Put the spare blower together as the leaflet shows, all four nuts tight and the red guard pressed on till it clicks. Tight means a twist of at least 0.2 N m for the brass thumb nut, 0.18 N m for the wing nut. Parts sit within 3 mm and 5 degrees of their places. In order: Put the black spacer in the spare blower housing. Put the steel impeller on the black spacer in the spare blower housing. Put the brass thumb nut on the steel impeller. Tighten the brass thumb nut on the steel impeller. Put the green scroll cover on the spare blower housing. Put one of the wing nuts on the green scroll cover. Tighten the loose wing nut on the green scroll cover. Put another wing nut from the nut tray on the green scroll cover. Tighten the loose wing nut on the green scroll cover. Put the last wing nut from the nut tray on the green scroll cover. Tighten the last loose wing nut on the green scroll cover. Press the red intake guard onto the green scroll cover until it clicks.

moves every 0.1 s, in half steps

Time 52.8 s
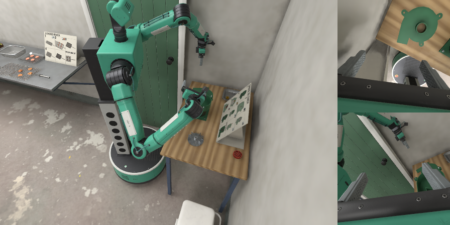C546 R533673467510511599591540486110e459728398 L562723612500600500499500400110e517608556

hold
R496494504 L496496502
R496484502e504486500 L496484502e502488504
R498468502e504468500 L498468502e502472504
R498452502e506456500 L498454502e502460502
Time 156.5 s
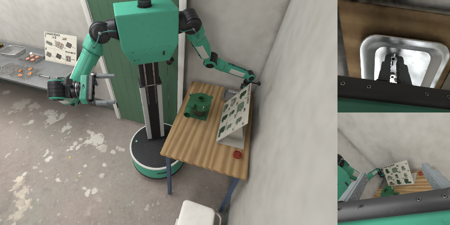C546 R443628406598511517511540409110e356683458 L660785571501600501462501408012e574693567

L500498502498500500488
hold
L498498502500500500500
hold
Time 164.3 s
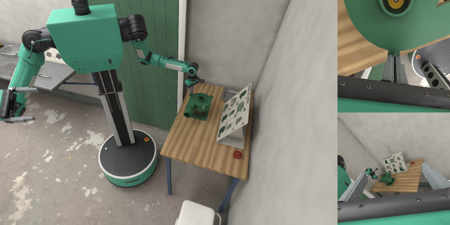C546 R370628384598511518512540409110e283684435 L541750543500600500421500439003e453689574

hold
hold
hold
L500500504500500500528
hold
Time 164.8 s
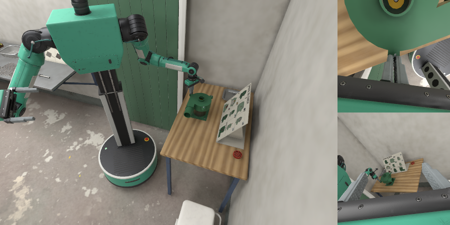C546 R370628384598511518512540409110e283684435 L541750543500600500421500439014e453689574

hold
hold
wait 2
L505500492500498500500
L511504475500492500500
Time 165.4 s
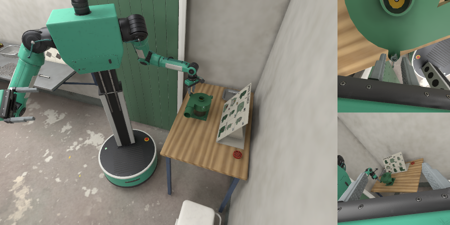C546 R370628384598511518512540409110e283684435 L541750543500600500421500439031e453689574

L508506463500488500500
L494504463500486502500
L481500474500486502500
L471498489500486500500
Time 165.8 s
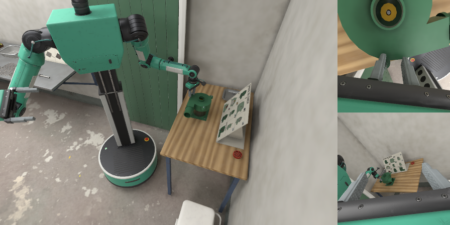C546 R370628384598511518512540409110e283684435 L541751536500600500427500431031e454693569

L466500500500486500500
L462500518500486500500
L467500531500486500500
L478498536500484500500
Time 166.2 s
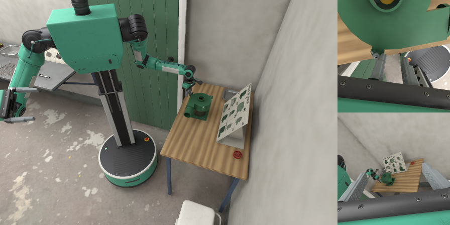C546 R370628384598511518512540409110e283684435 L534751538500600500435500424031e446693569

L498498534500486500500
L515500532500486500500
L528502525500486502500
L537500512500486500500
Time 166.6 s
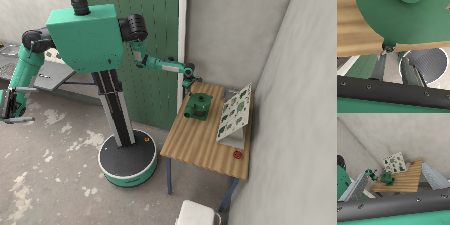C546 R370628384598511518512540409110e283684435 L536751544500600500443500418030e446693569

L543500494500486500500e537518478
L543500478500486500500
L534500467500486500500
L516500463500486500500
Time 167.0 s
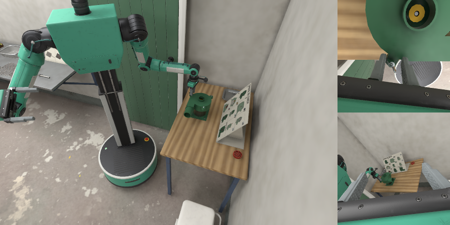C546 R370628384598511518512540409110e283684435 L544751540500600500452500412031e453696564

L497500468500486500500
L483498474500486498500
L469498485500486498500
L460498498500486500500
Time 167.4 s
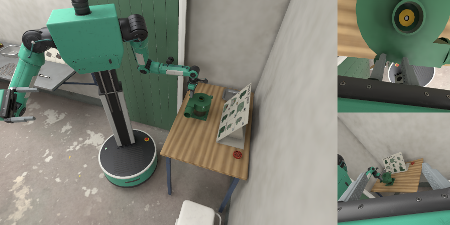C546 R370628384598511518512540409110e283684435 L541751535501600501462501408031e451699559

L459498510498486502500
L463500522500486502500
L479500532500486500500
L496500538500486500500
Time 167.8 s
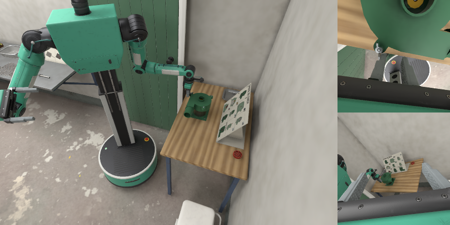C546 R370628384598511518512540409110e283684435 L535751538500600500471500404030e444698559

L512500536500486500500
L527500527500484500500
L539500512500486500500
L546500499500486500500
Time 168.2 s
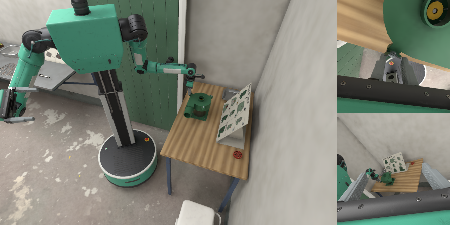C546 R370628384598511518512540409110e283684435 L539751543500600500482500402030e447699559

L545500489500486500500
L534500480500486500500
L515500471502486500500
L499498468500486500500
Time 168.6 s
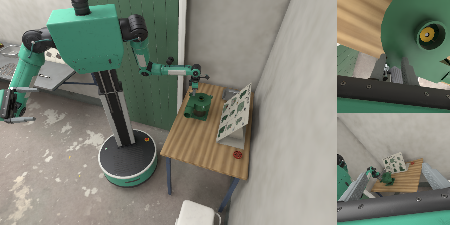C546 R370628384598511518512540409110e283684435 L546751539500600500492500400031e454701554

L483498470500486500500
L468498478500486500500
L461498492500486500500
L459500506498486500500
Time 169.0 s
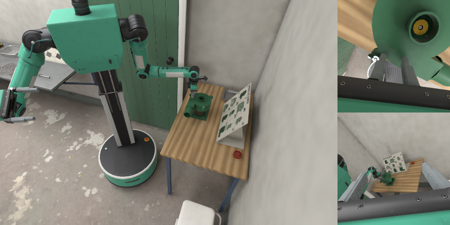C546 R370628384598511518512540409110e283684435 L541751534500600501503501400031e449703550

L464500516498486500500
L477500530500486500500
L494500536500486502500
L510500537500486502500e508502497
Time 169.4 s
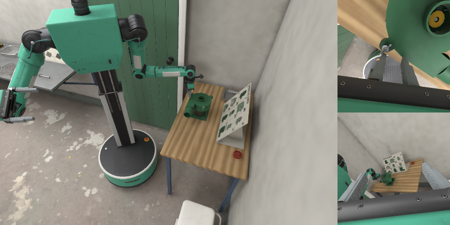C546 R370628384598511518512540409110e283684435 L537751538500600500513500401030e444703550

L527500531500486500500
L542500521502486500500
L547500509502486500500
L543500496500486500500
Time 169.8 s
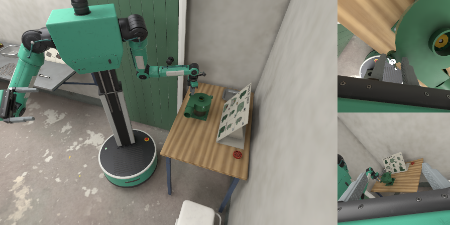C546 R370628384598511518512540409110e283684435 L544751543500600500524500403031e451704548

L530500483500486500500
L519498474500486500500
L503498468500486498500
L487498468500486498500
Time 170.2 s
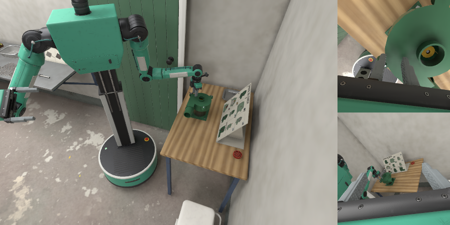C546 R370628384598511518512540409110e283684435 L548751539499600500532500405031e455705544

L471500475500486500500
L460500484500488500500
L458500496498486500500
L464498512498486500500
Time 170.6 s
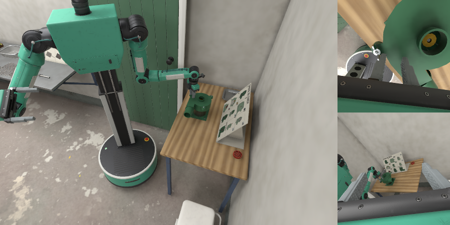C546 R370628384598511518512540409110e283684435 L541751534501600500543500410030e448706539

L479500528500486502500
L492500535500486502500
L508500539500486500500
L526500539500486500500
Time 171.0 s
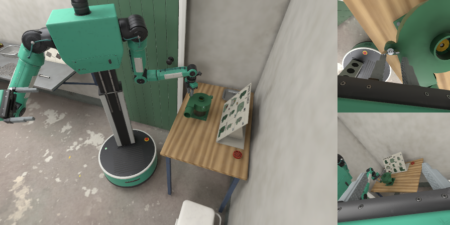C546 R370628384598511518512540409110e283684435 L539751540500600500552500415030e446706540

L537500530500486500500
L542500521502486500500
L531494507502490500500
L516480502500494500500
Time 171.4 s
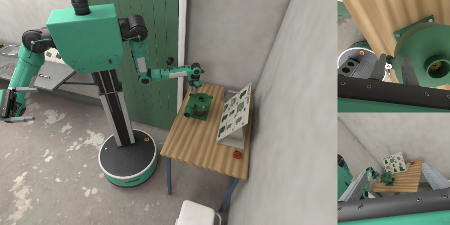C546 R370628384598511518512540409110e283684435 L547751544500600500560500420031e454707540

L492476499
L466484496
L460502496
L476518499
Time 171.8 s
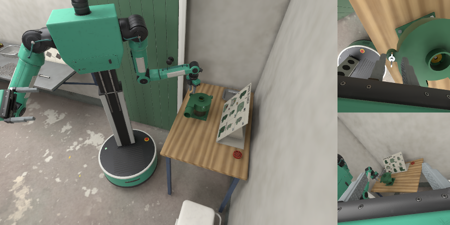C546 R370628384598511518512540409110e283684435 L542748543500600500561500421031e450707539

L494524501
L500524502
L502518500
hold
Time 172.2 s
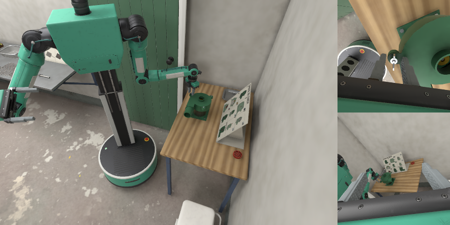C546 R370628384598511518512540409110e283684435 L541753543500600500561500421031e448707538

L500500502
hold
hold
L500500502500500500470
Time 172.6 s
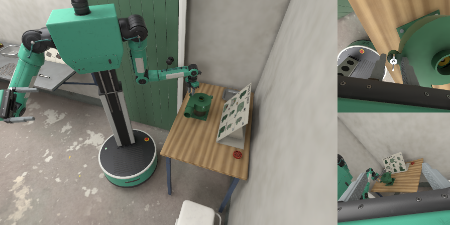C546 R370628384598511518512540409110e283684435 L541753543500600500561500421031e448707538

hold
hold
hold
L500500502500520500500
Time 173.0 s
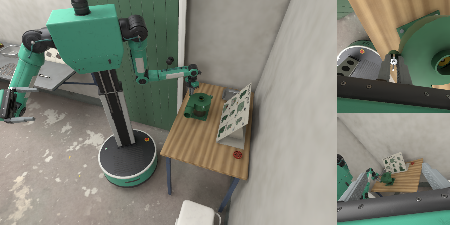C546 R370628384598511518512540409110e283684435 L541753543500600500561500421013e448707538

L500500502500554500500
L502500502500580500500
L502500504500588500500
L502500504498588498500
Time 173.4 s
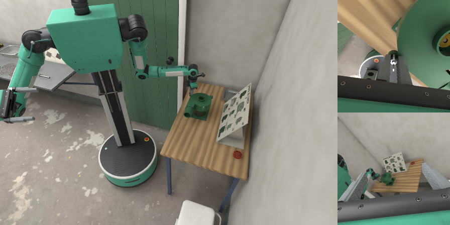C546 R370628384598511518512540409110e283684435 L541753543500600500515500401013e448703551

L500500504498588498500
L500500504500590500500
L500500504502590500500e517462564
L499500506502582500500
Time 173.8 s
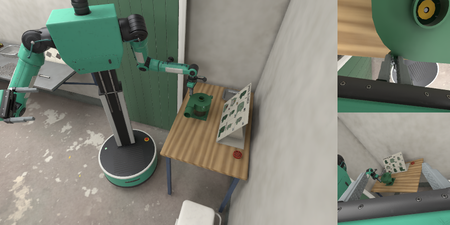C546 R370628384598511518512540409110e283684435 L541753543500600500451500413013e451695566

L499500506500568500500
L499498506500560500500
L499498506500556500500
L499498506500556498500
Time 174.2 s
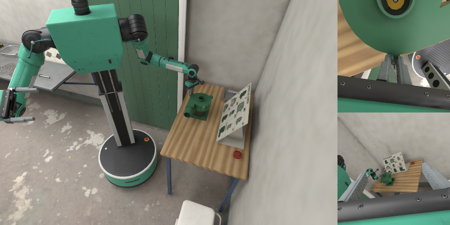C546 R370628384598511518512540409110e283683435 L541753543500600500417500444012e454688575

L501498506500556498500
L501498506502556500500e519472532
L501498508502556500500
L501498508502556498500
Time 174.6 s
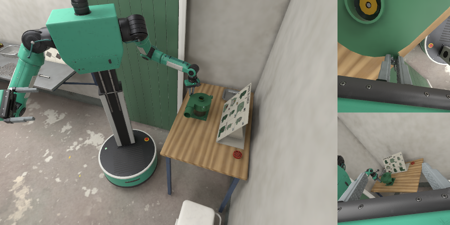C546 R370628384598511518512540409110e283684435 L541753543500600499402500482012e458682582

L501498508502556498500
L501498508500556498500
L501498508500556498500
L501498508502548498500e520474520
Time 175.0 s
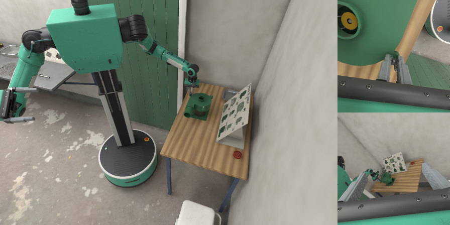C546 R370628384598511518512540409110e283683435 L541753543500600499403500522013e463675589

L501498508502534498500
L501498506502524500500
L503498506502520500500
L503498506502520498500
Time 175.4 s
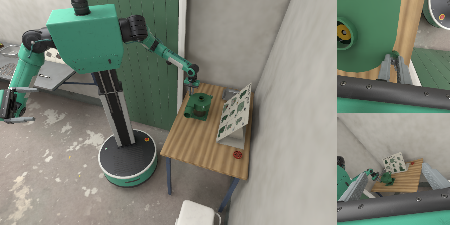C546 R370628384598511518512540409110e283684435 L541753543499600499409500541013e465672591

L500500502500500500500
hold
hold
hold
